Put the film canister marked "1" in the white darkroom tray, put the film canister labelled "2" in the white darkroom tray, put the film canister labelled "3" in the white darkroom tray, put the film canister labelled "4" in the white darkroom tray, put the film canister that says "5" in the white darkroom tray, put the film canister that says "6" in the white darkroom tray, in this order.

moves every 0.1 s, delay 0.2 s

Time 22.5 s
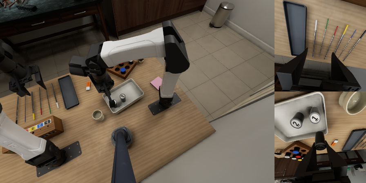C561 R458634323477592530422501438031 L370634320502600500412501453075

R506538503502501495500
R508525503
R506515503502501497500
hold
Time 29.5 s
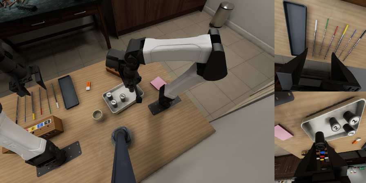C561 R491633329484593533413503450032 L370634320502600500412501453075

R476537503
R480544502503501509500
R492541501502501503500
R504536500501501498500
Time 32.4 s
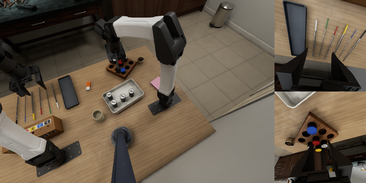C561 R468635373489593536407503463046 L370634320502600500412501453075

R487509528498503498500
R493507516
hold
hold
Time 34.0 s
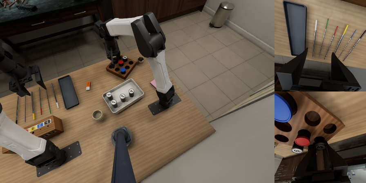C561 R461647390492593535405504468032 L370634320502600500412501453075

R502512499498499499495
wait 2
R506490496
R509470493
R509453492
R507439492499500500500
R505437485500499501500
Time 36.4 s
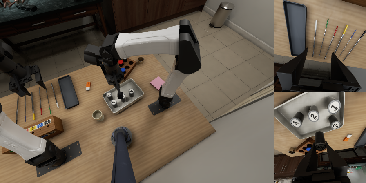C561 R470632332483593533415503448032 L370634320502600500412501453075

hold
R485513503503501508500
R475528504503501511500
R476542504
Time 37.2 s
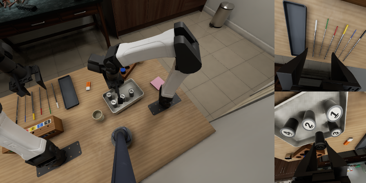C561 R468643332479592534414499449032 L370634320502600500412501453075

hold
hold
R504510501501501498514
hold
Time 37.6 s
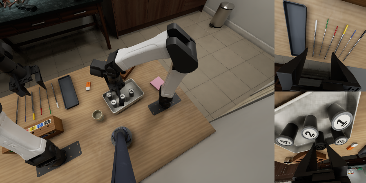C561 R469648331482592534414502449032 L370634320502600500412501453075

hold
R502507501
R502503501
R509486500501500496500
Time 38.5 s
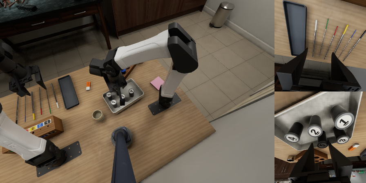C561 R471644332486593533414505449046 L370634320502600500412501453075

R497487561500500503500
R502495567500500501500
R502498569500501501500
R501500570500501500500
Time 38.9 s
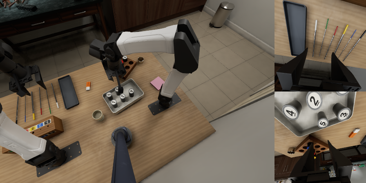C561 R471635345483592535412501453046 L370634320502600500412501453075

R501499569500501501500
R501498568500501500500
R504500569499502500500
R506502568499502499500
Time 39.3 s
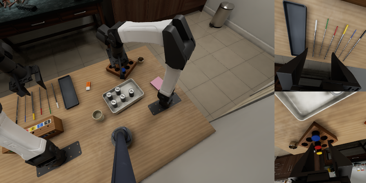C561 R474636365487593535409503459046 L370634320502600500412501453075

R508505564498503499500
R508508556498504499500
R505508545498503499500
R501507534499502500500
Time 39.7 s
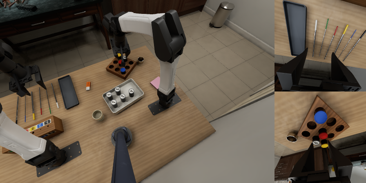C561 R476636385489593536407503465046 L370634320502600500412501453075

R498504521499501501500
hold
R498501506499499501500
hold
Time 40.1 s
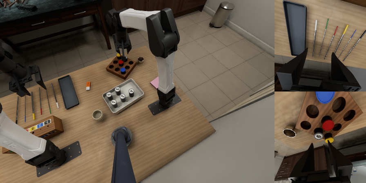C561 R477637395491593537405504469046 L370634320502600500412501453075

R498503504
R496508506502498503500
R494516507504498504500
R496531505502498503500
R501543500499498500495
R503538496497499499500
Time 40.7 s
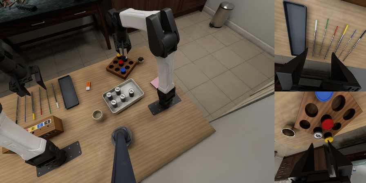C561 R476638395490592537405503468046 L370634320502600500412501453075

R504529496496499498495
hold
R502514499497499499495
hold
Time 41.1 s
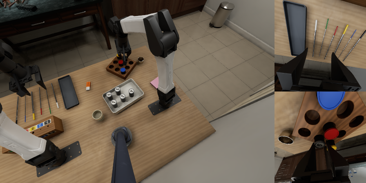C561 R478647394491593536405503468036 L370634320502600500412501453075

R501510500498499500495
hold
R501510500498499499495
hold
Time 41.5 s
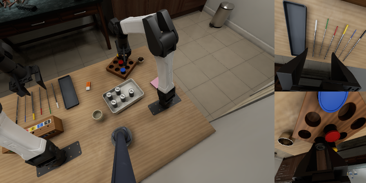C561 R478648394492593535405504468032 L370634320502600500412501453075

hold
R505491495
R507472492497499499500
R508455491
R507440491499500500500
R506436487501501501500
R505441480503502501500
R507459464
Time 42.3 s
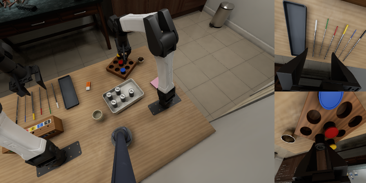C561 R478642393493594534405504468032 L370634320502600500412501453075

R510478448
R511492433500502498500
R516502424
R517503424499503497500
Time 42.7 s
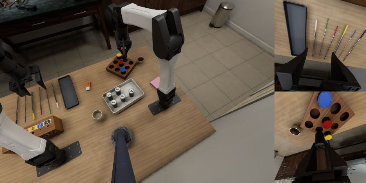C561 R478629388490592537405503468032 L370634320502600500412501453075

R516501428
R515500431
R514500434502504499500
R512503440502504500500
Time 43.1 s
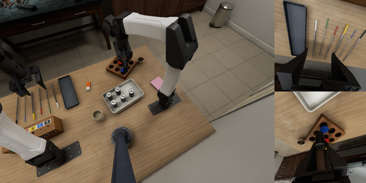C561 R481630366491593535406504465032 L370634320502600500412501453075

R511506447502504500500
R509508459502503501500
R506507471502502501500
R504505484
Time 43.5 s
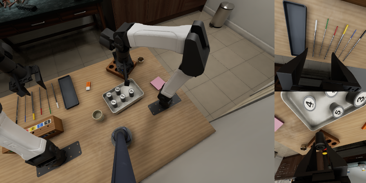C561 R482630347489593535407503463032 L370634320502600500412501453075

hold
hold
hold
R490514504504502505500
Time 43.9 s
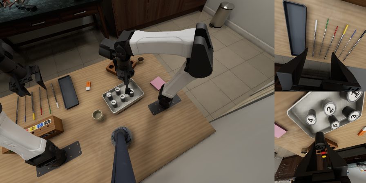C561 R483632340488593535407502463032 L370634320502600500412501453075

R480527507505502510500
R479541507
R483546505504501508500
R493542502502501503500
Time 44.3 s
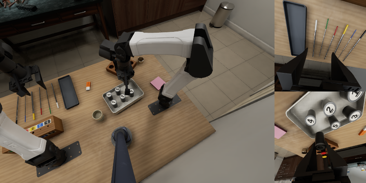C561 R483634340488593536407502464032 L370634320502600500412501453075

R503535499501501498500
R506525498500501496500
hold
hold
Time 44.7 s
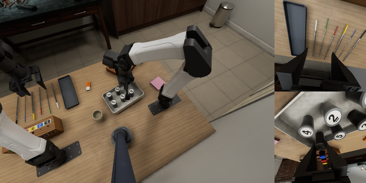C561 R482647340486592536407500464032 L370634320502600500412501453075

R501509499501501498514
hold
hold
R501506500
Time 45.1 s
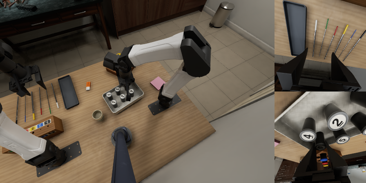C561 R483648340488592536407502464040 L370634320502600500412501453075

R503502501501501499500
R512486499500500496500
R521467498499498493529
R521451503498496494500
R516439513498493499500
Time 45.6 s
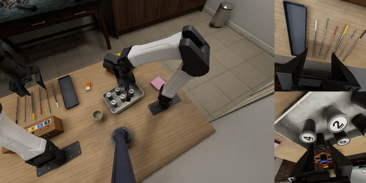C561 R483649339489593536407503464046 L370634320502600500412501453075

R514442529499492503500
R518455540499493503500
R519472542499496500500
R515485537499500499500
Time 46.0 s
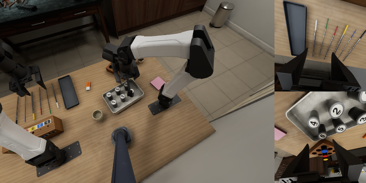C561 R485636343488593536407503463075 L370634320502600500412501453075

R508492524499500500500
R503497513
hold
hold
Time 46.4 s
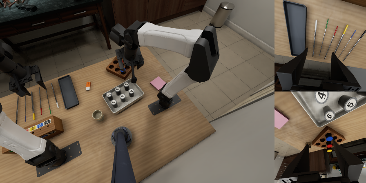C561 R490629355488592537406502465075 L370634320502600500412501453075

hold
hold
hold
hold
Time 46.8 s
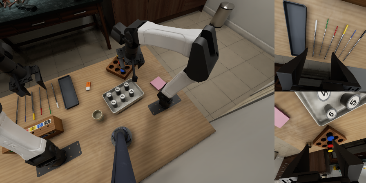C561 R491630356489593536406502465075 L370634320502600500412501453075

hold
hold
hold
hold
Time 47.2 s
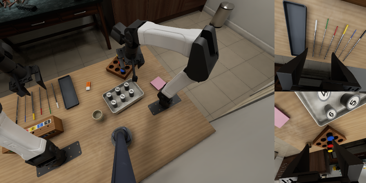C561 R491630356488593536406502465075 L370634320502600500412501453075

hold
hold
hold
hold
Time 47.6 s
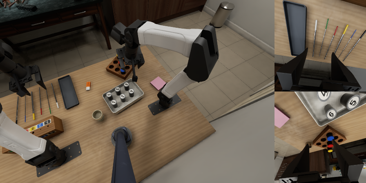C561 R491630356488593536406502465075 L370634320502600500412501453075

done
